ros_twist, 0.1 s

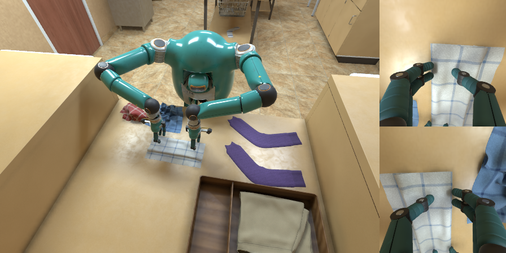R 430 -154 27, -1 0 -100, -100 0 1, 34, tips 0 -26 146, 12 25 147, -12 25 147. L 438 41 27, 0 1 -100, 100 -1 0, 34, tips 0 26 146, 12 -25 146, -12 -26 147. Base. Camera 1015 179 878, -62 -17 -77, -21 98 -5

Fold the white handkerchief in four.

right_twist: {linear: {x: -0.025, y: -0.007, z: -0.012}, angular: {x: 0.00, y: 0.00, z: 0.00}}
right_gripper: {position: 0.035}
right_thumb: {thumb_x: 0.000, thumb_y: 0.000, thumb_z: 0.000}
right_index: {index_x: 0.000, index_y: 0.000, index_z: 0.000}
right_middle: {middle_x: 0.000, middle_y: 0.000, middle_z: 0.000}
left_twist: {linear: {x: -0.036, y: -0.003, z: -0.010}, angular: {x: 0.00, y: 0.00, z: 0.00}}
left_gripper: {position: 0.035}
left_thumb: {thumb_x: 0.000, thumb_y: 0.000, thumb_z: 0.000}
left_index: {index_x: 0.000, index_y: 0.000, index_z: 0.000}
left_middle: {middle_x: 0.000, middle_y: 0.000, middle_z: 0.000}
cmd_vel: {linear: {x: 0.000, y: 0.000}, angular: {z: 0.00}}
